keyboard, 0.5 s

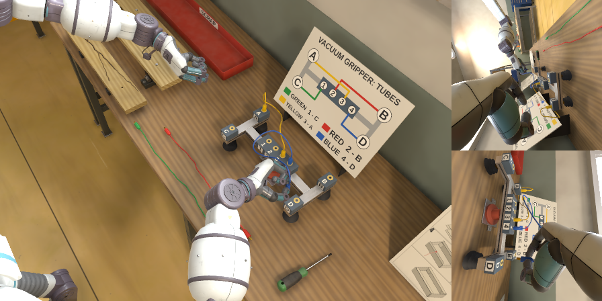R 189 1044 581, 83 55 -7, 16 -12 98, 0, tips 25 44 133, 27 71 135, 9 56 79. L -59 996 1002, 90 42 11, -17 11 98, 9, tips 24 -37 133, 26 -79 135, 9 -55 93. Camera 1229, 0 83 56, 100 0 0

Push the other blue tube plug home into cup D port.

R> d30 f30 s3 k2 q1 l4 thumb -1 -2 2 index -1 2 2 middle 0 1 -1 L> x1
